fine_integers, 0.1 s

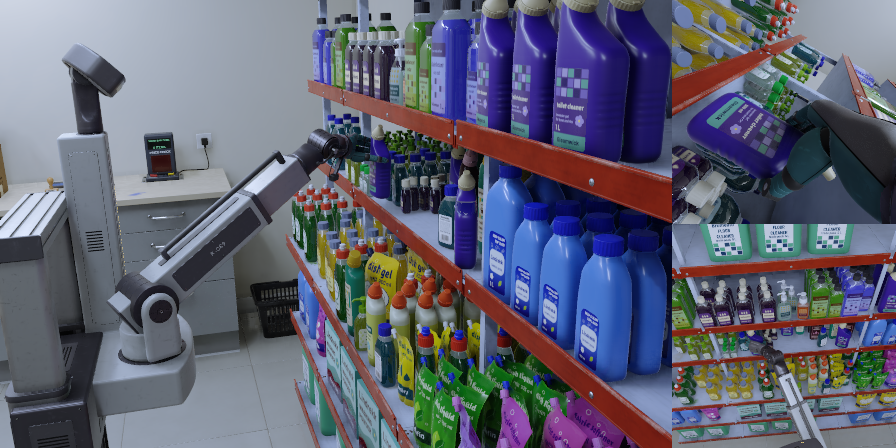R 727 316 478, 97 2 -26, -2 100 -3, 83, tips 16 -2 123, 22 97 121, 5 96 123, -12 97 120, -27 95 102. Base. Camera 167 -1564 832, 21 94 -27, 97 -23 -4
72662,31618,47840,-429,18337,-104,8349,1602,-173,12279,2171,9750,12095,464,9602,12318,-1189,9709,11984,-2745,9532,10167,0,0,0

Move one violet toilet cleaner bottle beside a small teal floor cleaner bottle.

73170,36235,47879,-154,18339,-331,6860,1170,3309,11974,2075,8825,12302,428,8227,12262,-1156,9203,12060,-2747,9396,10236,16,15,1
